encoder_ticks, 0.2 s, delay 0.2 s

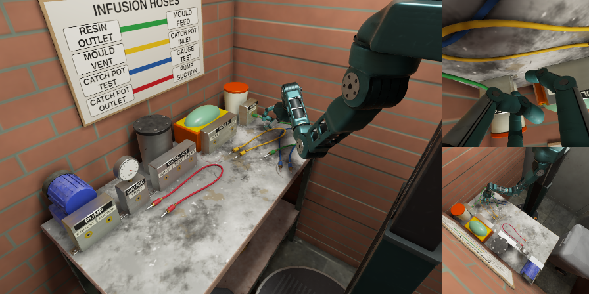R joints 42 26 93 -13 -94 -85, 509 -329 81, 63 4 -78, 50 74 44, 37, tips 0 29 106, 22 13 152, -22 13 152. Torso joints 710. Base. Camera -16 649 705, 53 -63 -57, -77 -64 0
2522,2349,3105,1895,980,1083,37,0,29,106,22,13,152,-22,13,152,710,0,0,2048

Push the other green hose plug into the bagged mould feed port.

2575,2290,3216,1979,855,779,37,0,29,106,22,12,152,-22,12,152,710,0,0,2048
